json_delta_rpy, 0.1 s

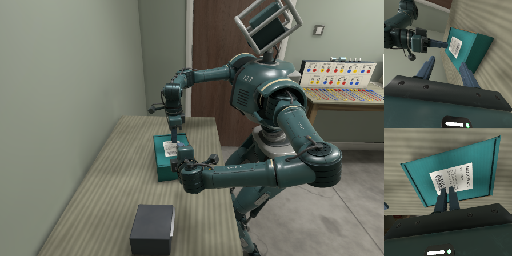R 419 112 130, -1 0 -100, 12 -99 0, 7. L 401 272 165, 12 -94 -31, -4 31 -95, 60. Base. Camera 431 915 635, -9 -87 -49, -100 9 2

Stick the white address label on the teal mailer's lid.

{"right": {"position": {"x": 2.9, "y": -20.7, "z": 7.2}, "rotation": {"roll": 0.2, "pitch": -0.1, "yaw": 0.0}, "grip": 0.34}}
